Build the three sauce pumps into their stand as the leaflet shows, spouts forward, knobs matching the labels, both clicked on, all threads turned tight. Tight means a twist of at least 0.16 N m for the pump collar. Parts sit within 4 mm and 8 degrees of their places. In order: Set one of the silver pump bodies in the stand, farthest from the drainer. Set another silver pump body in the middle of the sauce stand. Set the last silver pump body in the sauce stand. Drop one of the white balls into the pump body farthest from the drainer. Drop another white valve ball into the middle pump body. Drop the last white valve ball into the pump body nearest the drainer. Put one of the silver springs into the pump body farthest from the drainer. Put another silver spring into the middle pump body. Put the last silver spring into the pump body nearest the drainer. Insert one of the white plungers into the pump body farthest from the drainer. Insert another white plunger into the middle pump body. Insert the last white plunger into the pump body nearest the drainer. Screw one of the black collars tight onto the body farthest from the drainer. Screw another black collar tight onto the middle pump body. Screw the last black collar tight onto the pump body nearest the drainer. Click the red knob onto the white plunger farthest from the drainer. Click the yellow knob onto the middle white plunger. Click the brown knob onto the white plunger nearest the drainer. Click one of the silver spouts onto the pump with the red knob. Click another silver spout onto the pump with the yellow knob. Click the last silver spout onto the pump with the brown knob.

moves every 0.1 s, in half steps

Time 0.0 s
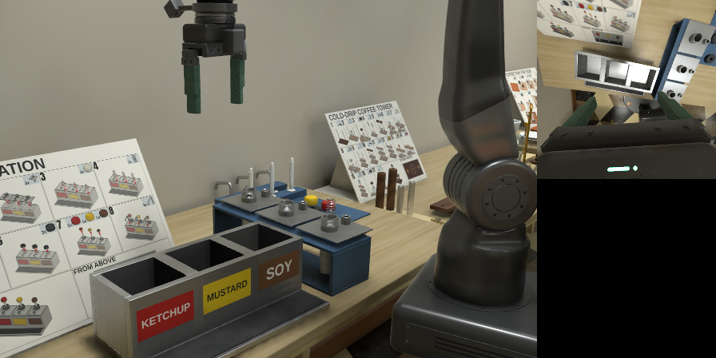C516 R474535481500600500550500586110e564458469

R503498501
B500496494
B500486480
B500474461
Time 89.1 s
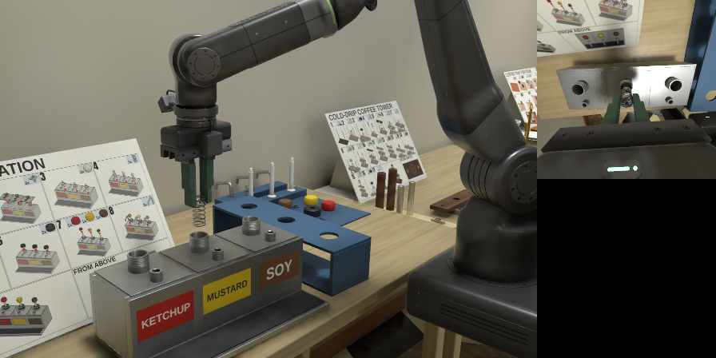C516 R467574474500600500570500572022e548470478

R501506502
R501516502
R501524502
R503532500
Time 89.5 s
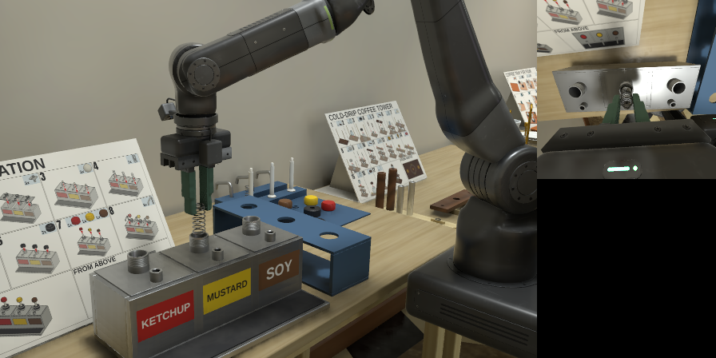C516 R466578475500600500570500572022e547471478

R503536500
R503542500
R503542500
R503526500
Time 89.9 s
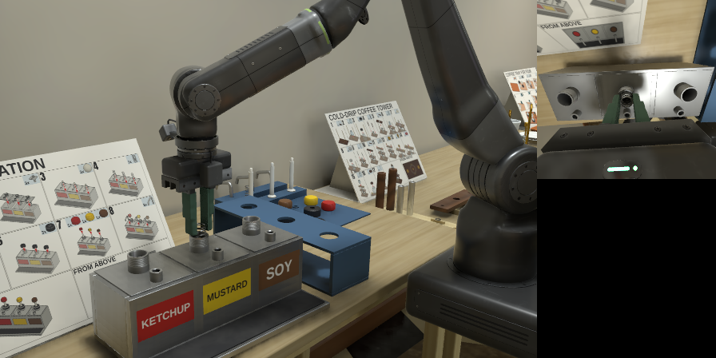C516 R467587475500600500570500572022e543474477

hold
hold
R501498502500500500517
hold
hold
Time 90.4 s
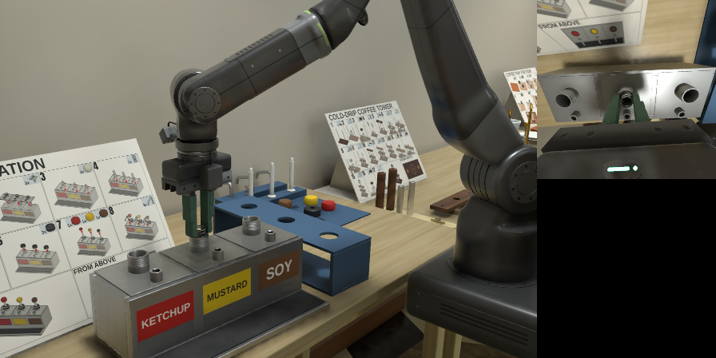C516 R467587475500600500570500572022e542474477

hold
hold
hold
R503496500
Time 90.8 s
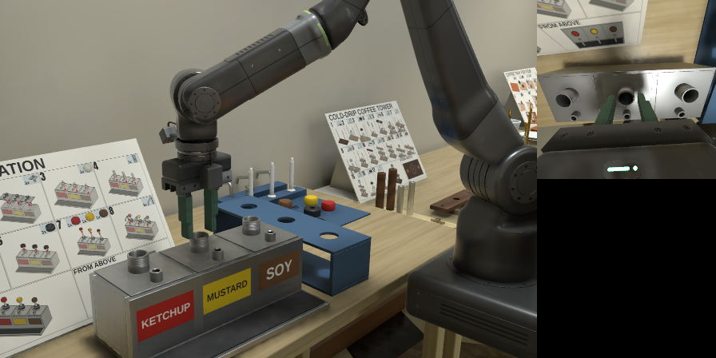C516 R467587475500600500570500572039e542474477

R502480503
R500462513
R494452545
R489452581
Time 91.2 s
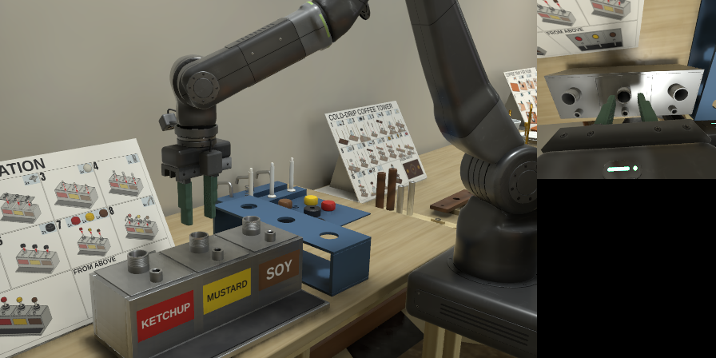C516 R466581479500600500570500572039e545472479

R488462603
R488474610
R489484611
R493492613
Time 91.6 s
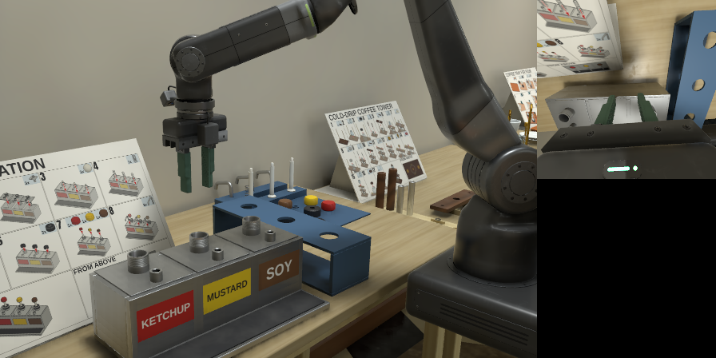C516 R463575502500600500570500572039e544472489

R496496614
R499498614
R503500613
R506502614
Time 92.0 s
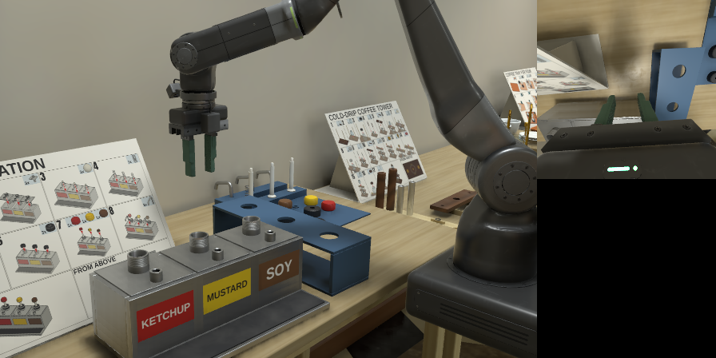C516 R462574523500600500570500572039e541474499

R508504612
R511506613
R513506613
R515508612
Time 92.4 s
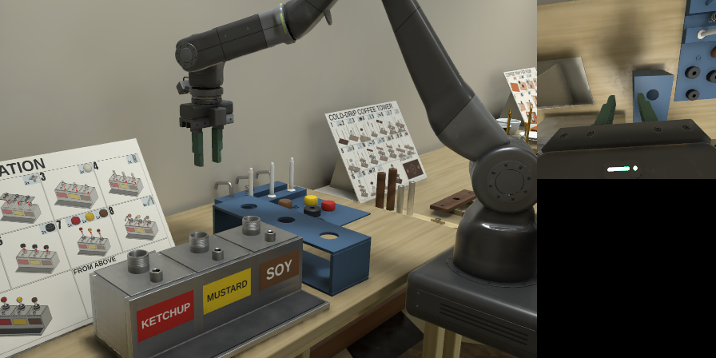C516 R464576551500600500570500572039e538478511

R518510609
R521514610500502500500
R525514609
R528516609
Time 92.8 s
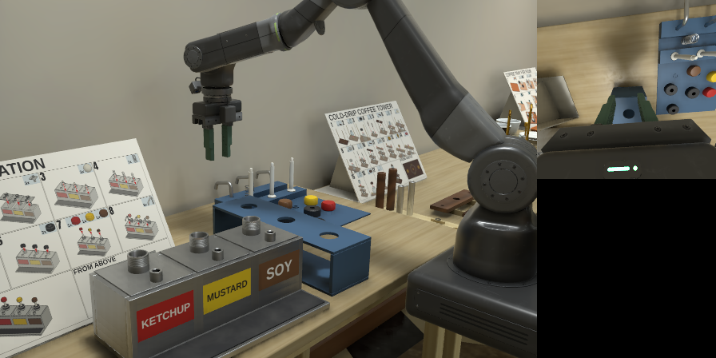C516 R468579575500600499570500571039e536484523

R530518608
R531522607
R533524606
R536526603
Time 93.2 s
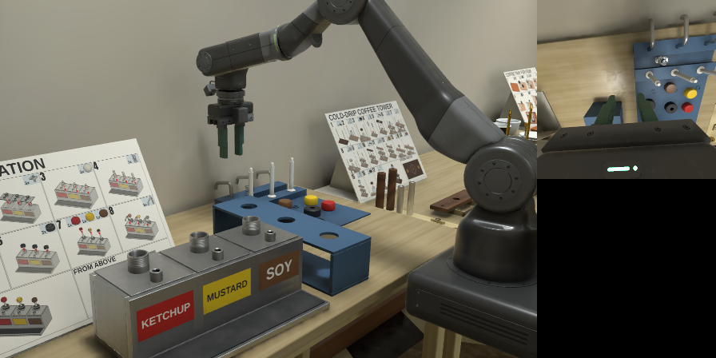C516 R474584598500600499570500571039e535491537

R536530600
R537538595
R533556580
R526570561
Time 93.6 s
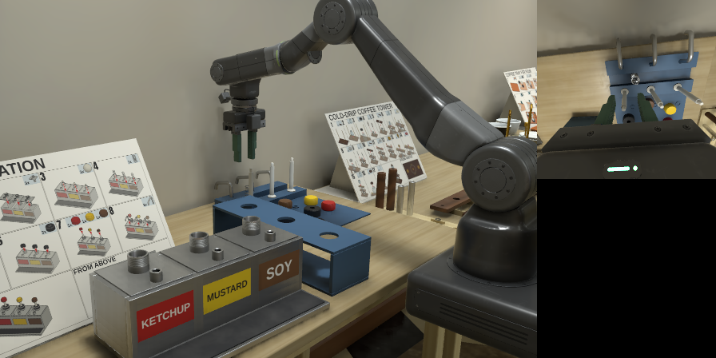C516 R482593618500600499570500571039e535501550

R514566532
R506550508
R502524496
R500506497
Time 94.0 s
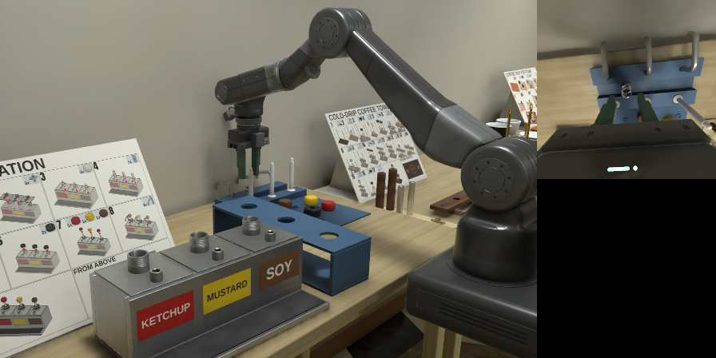C516 R484604622500600500570500571039e533507554

hold
hold
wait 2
R502498496
hold
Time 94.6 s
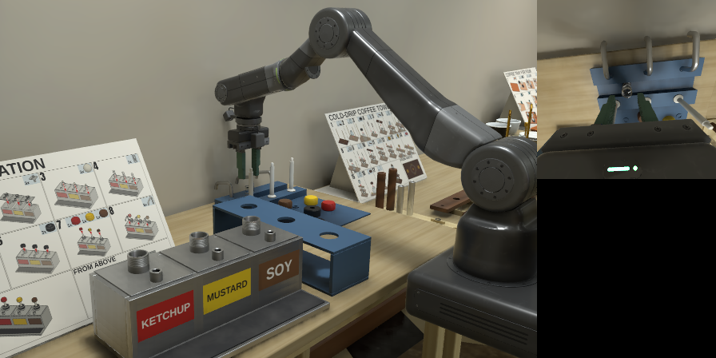C516 R484604622500600500570500571039e533507554

R500498497
hold
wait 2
R502508499
R503522500
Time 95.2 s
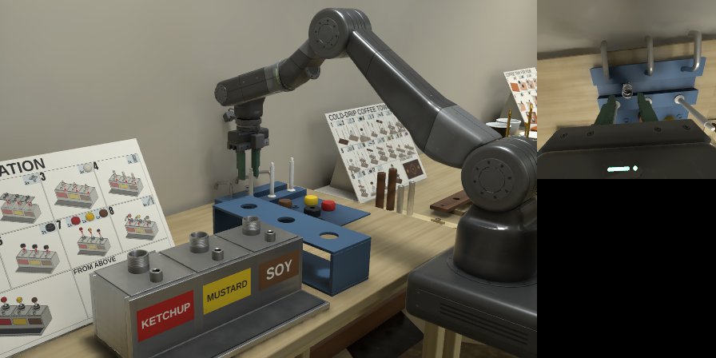C516 R483605622500600500570500571039e533507554

R503532500
R503534500
R503530498
R502520499
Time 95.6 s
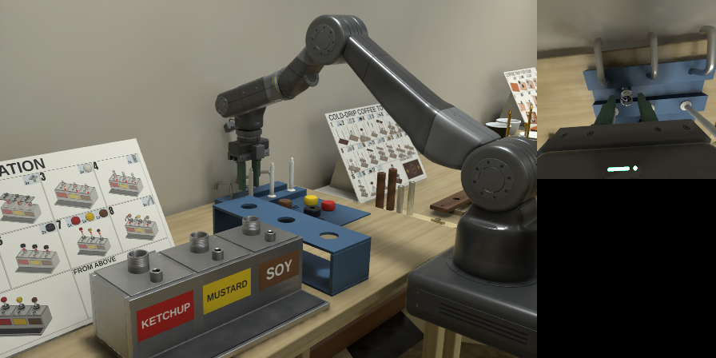C516 R484612622500600500570500571039e532510555

R502508499
hold
hold
R502498499500500500479
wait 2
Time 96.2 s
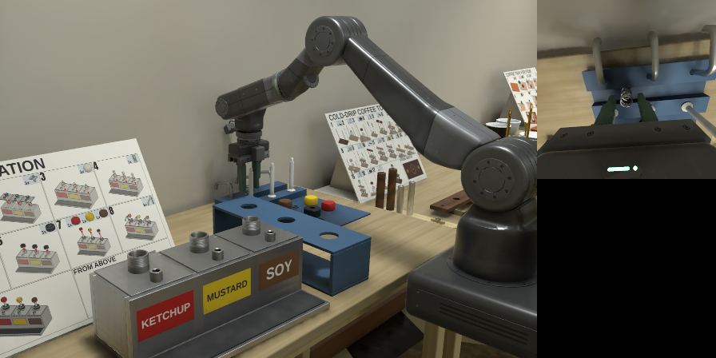C516 R484613622500600500570500571039e532511555

hold
hold
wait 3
R500482497
R500458497
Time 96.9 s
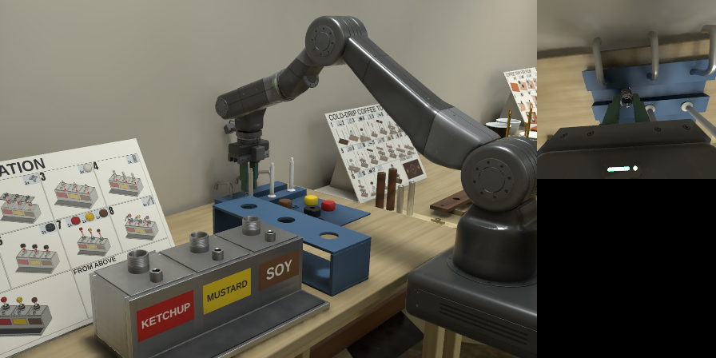C516 R484612622500600500570500571022e532510555

R502426499
R502404499
R502392499
R501394492
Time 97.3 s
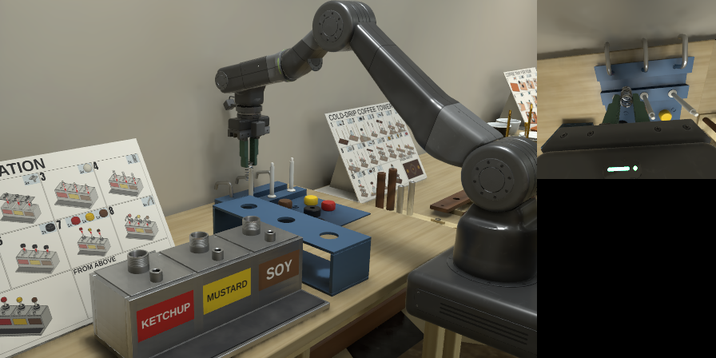C516 R484593622500600500570500571022e535502552

R502406466
R504422436
R503440412
R504458399
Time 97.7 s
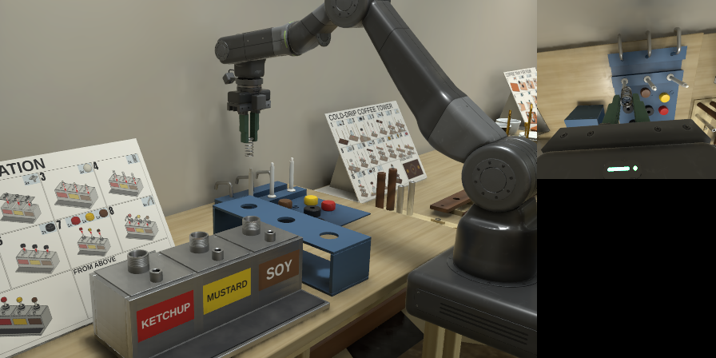C516 R484577610500600500570500571022e540490542

R504470394
R506476392
R506478392500500500500
R506482392
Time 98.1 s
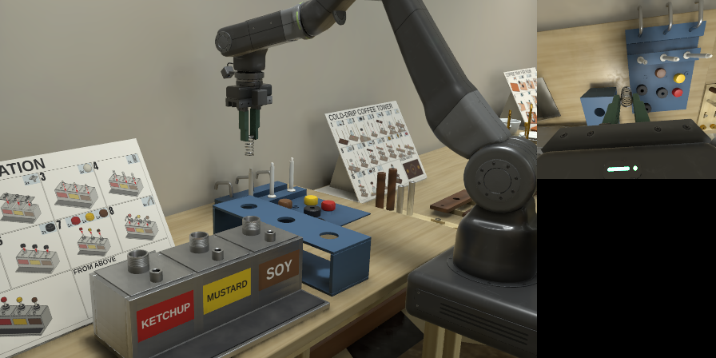C516 R485571587500600500570500571022e546478527

R506486392
R506488392
R506490392
R505492391
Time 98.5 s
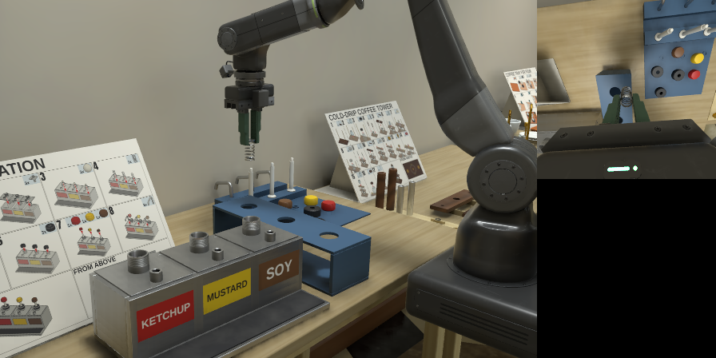C516 R486569567500600501570500571022e553470514

R505494391
R506494392
R507496391
R507498391
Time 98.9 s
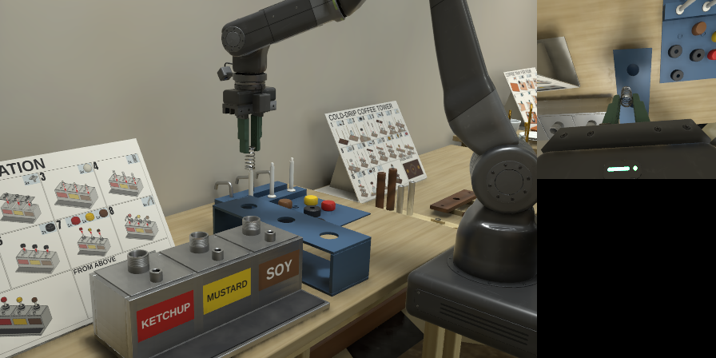C516 R486568544500600501570499571022e559465503

R506498392
R506500392
R505504391
R506508392
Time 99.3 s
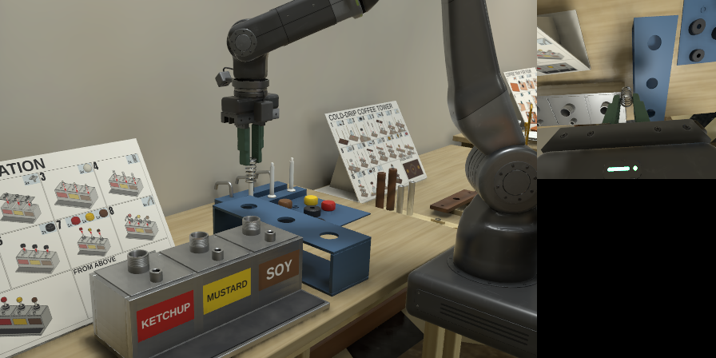C516 R487568520500600501570499571022e564463494

R507510394
R508514401
R504518426
R502518456
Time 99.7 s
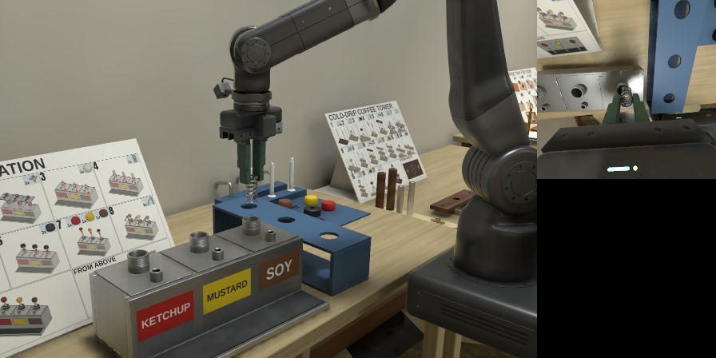C516 R488572497500600501570499571022e565462488

R503512480
hold
hold
hold
hold
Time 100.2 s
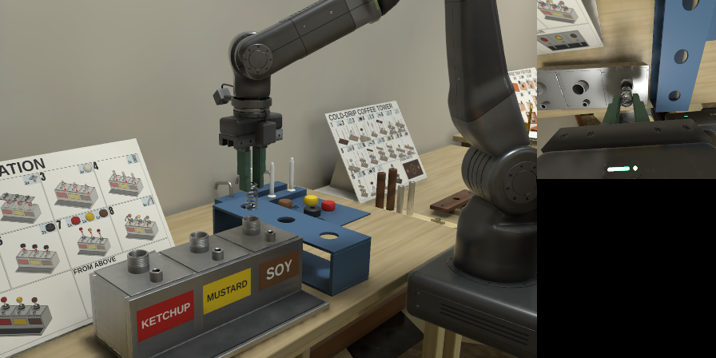C516 R488573494500600500570500571022e564462487

R501500502
R502500503
hold
R502498503
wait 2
R503502500
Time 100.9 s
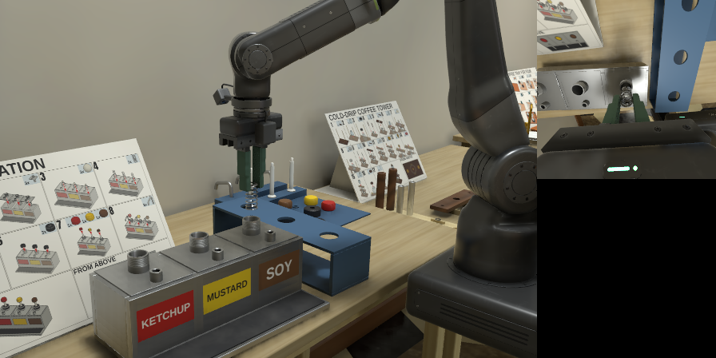C516 R488573495500600500570500571022e564462487

R503506500
R501516502
R500526500
R500532500
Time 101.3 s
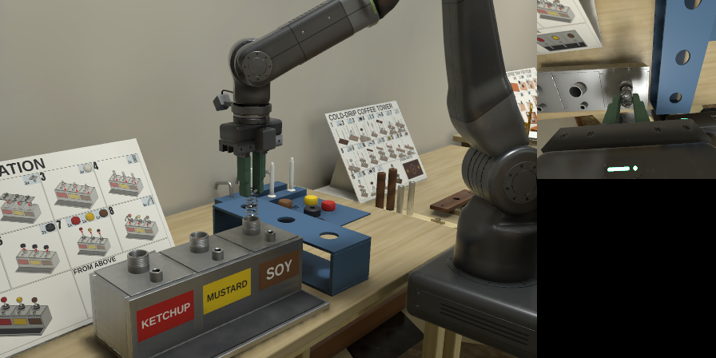C516 R488577495500600500570500571022e562463487

R503536500
R504542502
R503542500
R503526500
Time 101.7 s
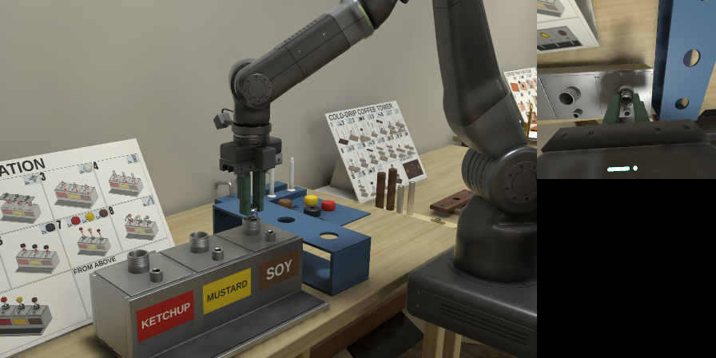C516 R488586495500600500570500571022e557465486

R503508500
hold
hold
R501498502500500500517
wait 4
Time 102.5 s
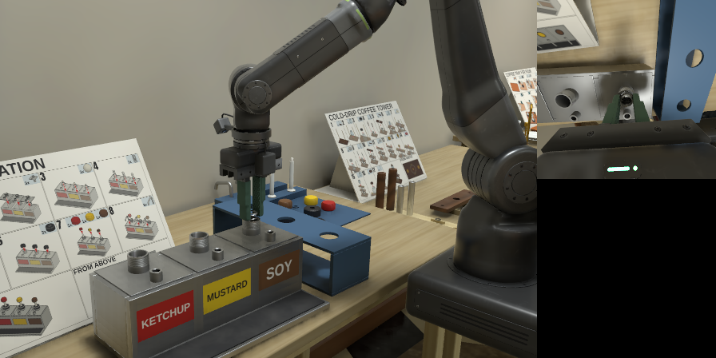C516 R488587495500600500570500571022e556466486

hold
hold
hold
R501490502
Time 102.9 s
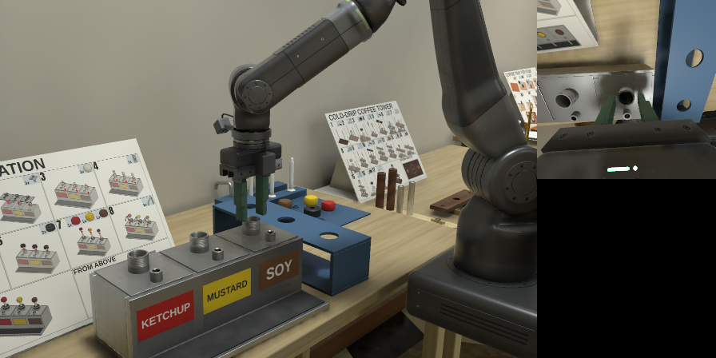C516 R488587495500600500570500571039e556466486

R502474503
R501458522
R501448554
R500454583
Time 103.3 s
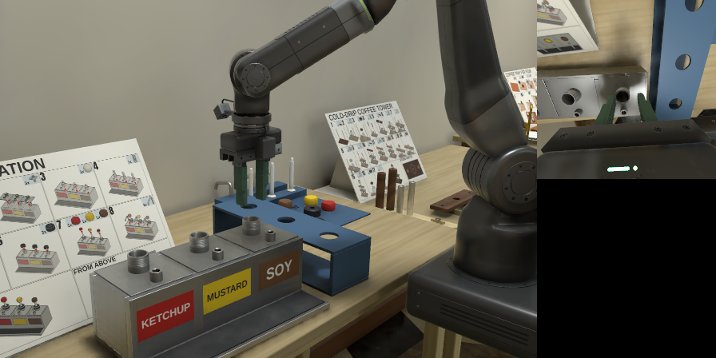C516 R488579500500600500570500571039e560464489

R500468598
R499482604500502500491
R499492607
R500496608
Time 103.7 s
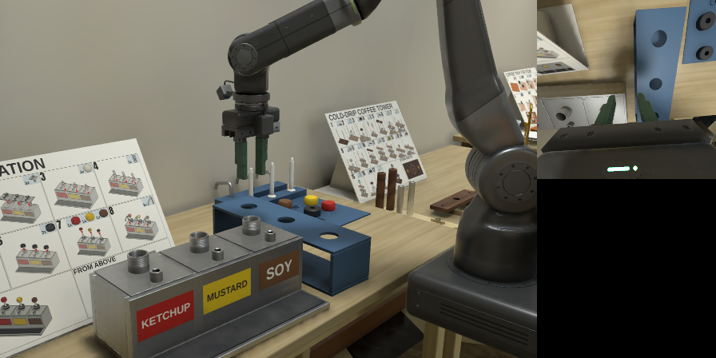C516 R488574522500600499571500570039e560464496

R500500608
R499504607
R498506607
R500508606
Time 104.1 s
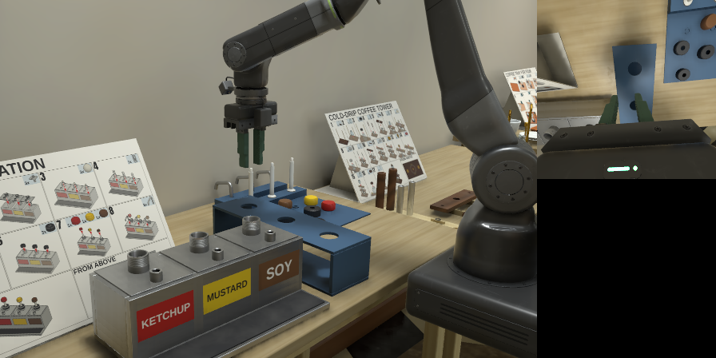C516 R487575545500600499571500570030e555467506

R500510606
R499512604
R499512604
R499514604
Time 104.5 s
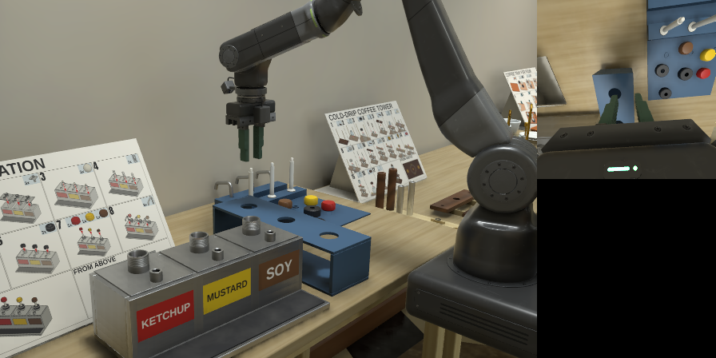C516 R486578568500600499571500570030e549473518

R499518604501502502500
R500520603
R500522603
R499526601
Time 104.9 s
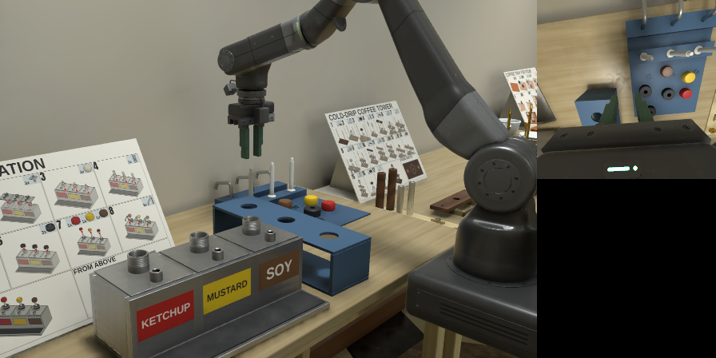C516 R486582591500600499572501570030e543481531

R500530598502500499500
R499530581
R500528553
R499518526
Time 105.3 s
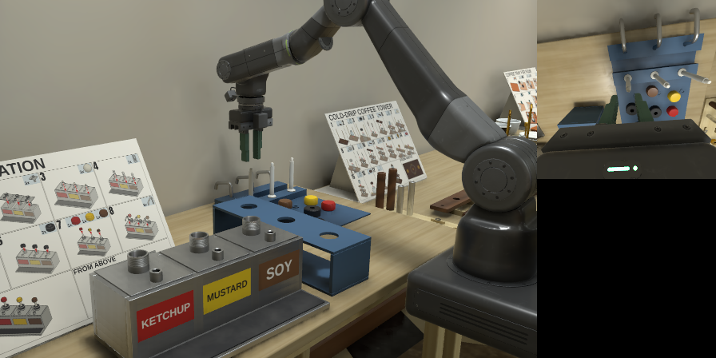C516 R486589608500600500572500570030e539492542

R502506509
hold
hold
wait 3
R500498497
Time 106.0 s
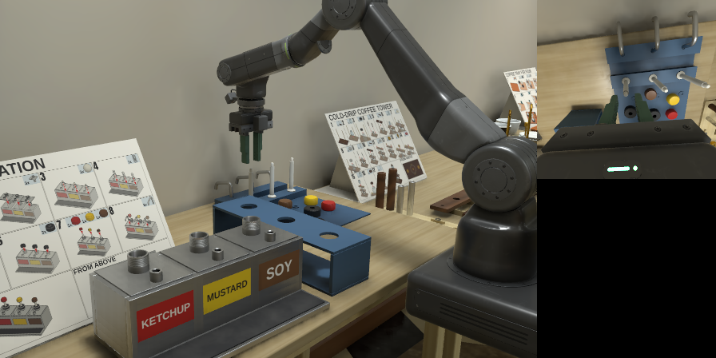C516 R486590609500600500572500570030e538493543

hold
R500500497
hold
hold
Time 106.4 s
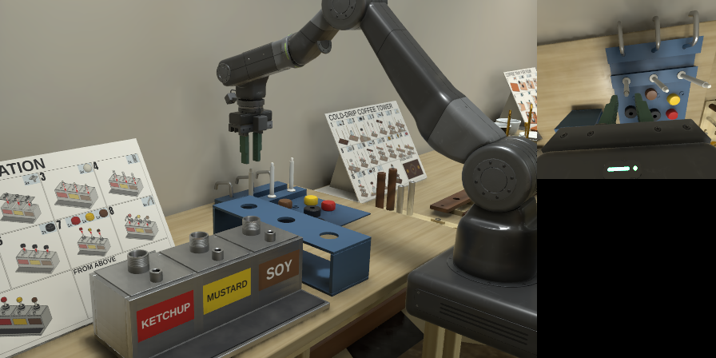C516 R485590609500600500572500570030e538493543

R502514499
R502532499
R502550499
R502556499
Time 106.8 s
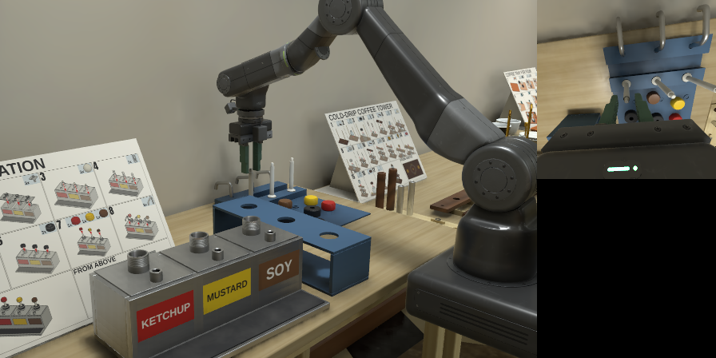C516 R485598609500600500572500570030e537495545

R502548499
R502530499
R502512499
R502502499
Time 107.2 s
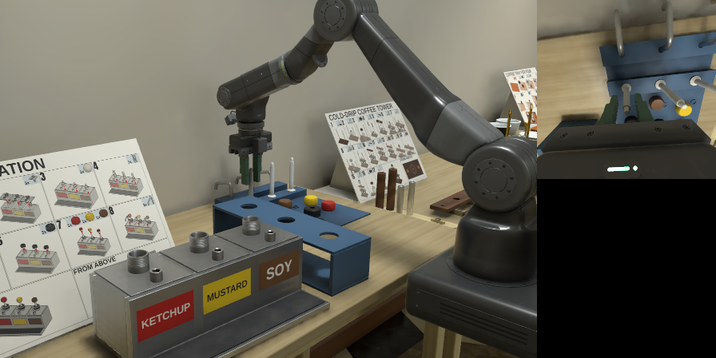C516 R485604609500600500572500570030e535498546

hold
R502498499500500500478
hold
hold
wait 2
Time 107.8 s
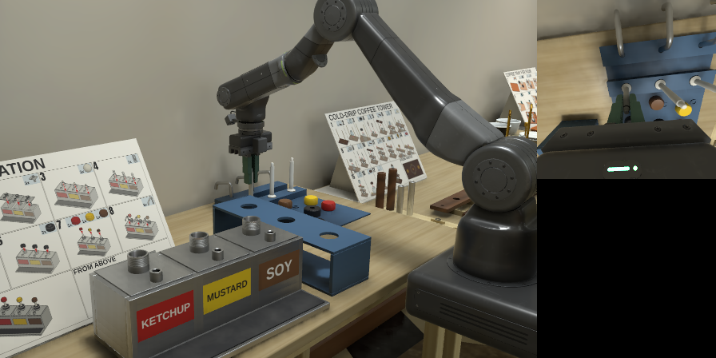C516 R485604609500600500572500570011e535498546

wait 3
R502480499
R502456499
R500424497
R499406488
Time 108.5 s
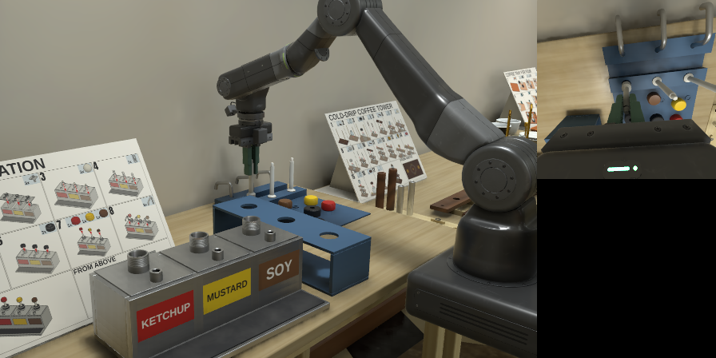C516 R485596609500600500572500570011e537494544

R490414454
R481440419
R475458398
R474466394
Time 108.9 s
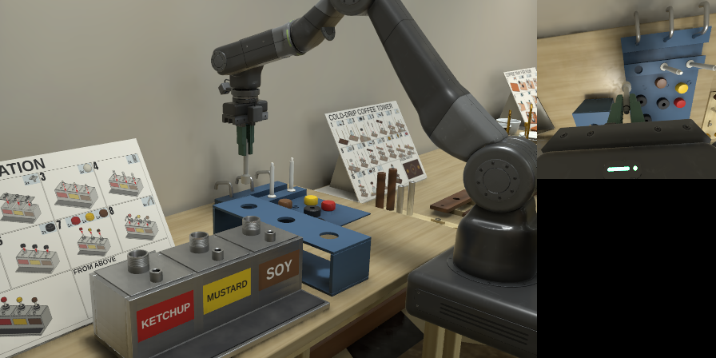C516 R482583597500600500572500570011e540485533

R473470392
R473474392
R474476394
R476476393
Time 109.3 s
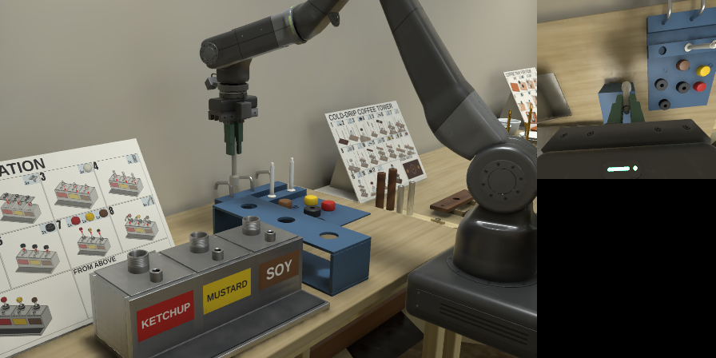C516 R476576571500600501572499570011e542478520

R475476391
R475478391
R473480392
R474480394
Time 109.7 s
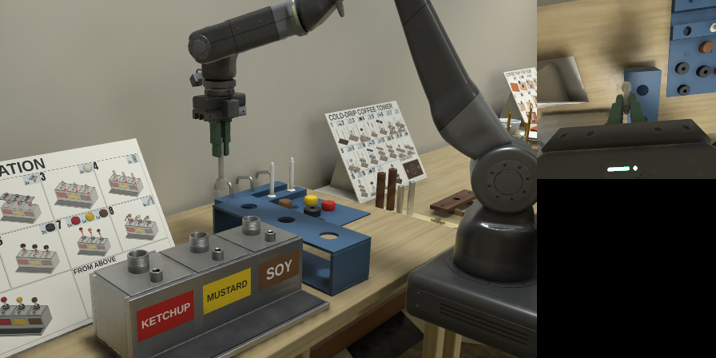C516 R470572548500600501572499570011e544474508

R474480394
R476482393
R475482391
R475482391
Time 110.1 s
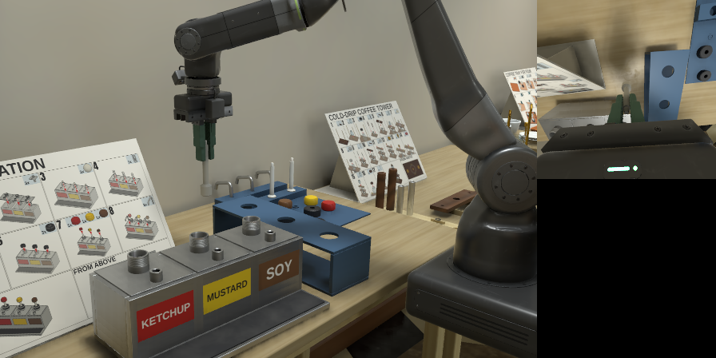C516 R464568528500600501572499570011e544472498

R475484391
R476484393
R476486393
R474486394
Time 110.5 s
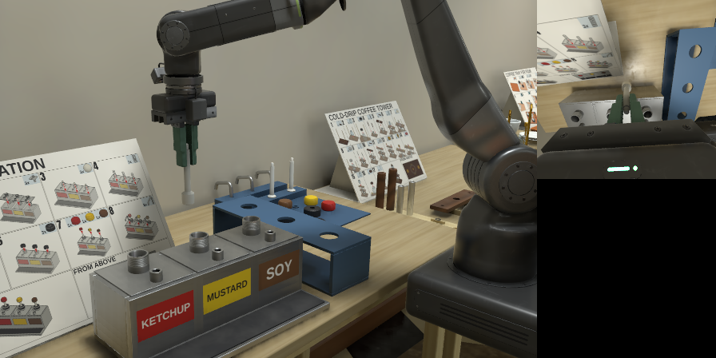C516 R458565504501600501572499570011e543473489

R474488394
R475488391
R475488391
R475490391
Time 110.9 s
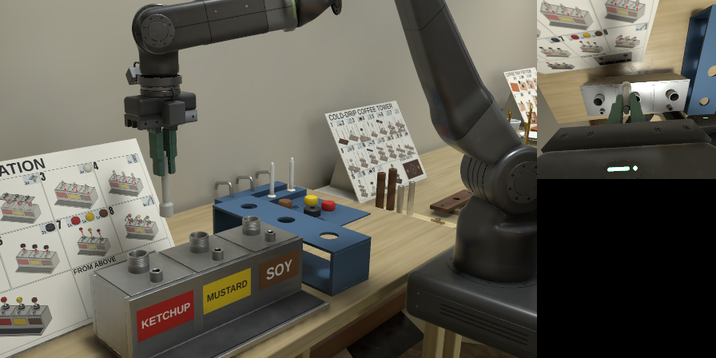C516 R451563478501600501572499570011e539476479

R474494394
R476500400
R482506423
R490510450
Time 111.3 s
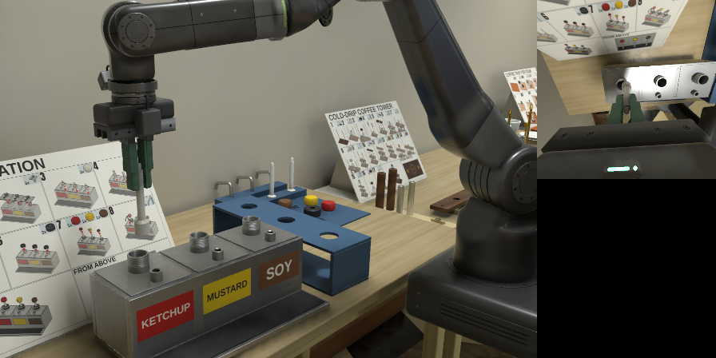C516 R446563457501600501572499570011e535481469

R496508478
hold
hold
hold
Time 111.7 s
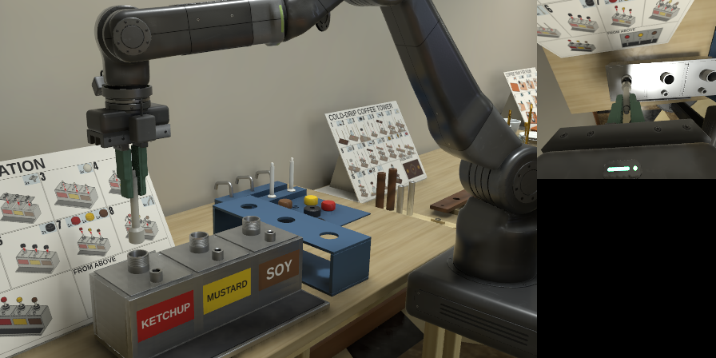C516 R445564454500600500572500570011e534482468

hold
hold
R504498502
R505498504
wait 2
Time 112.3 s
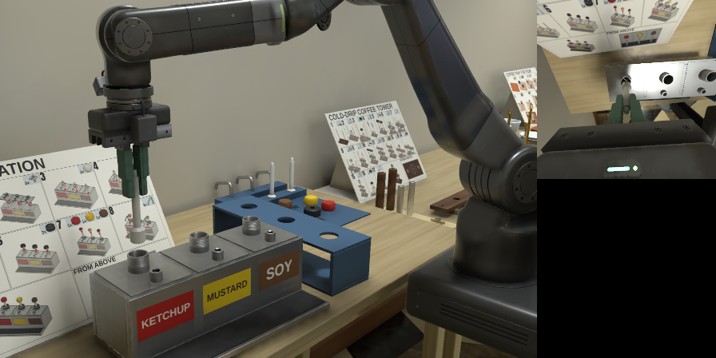C516 R445564454500600500572500570011e534482468

hold
R501502502
R501506502
R501516502
R503526500
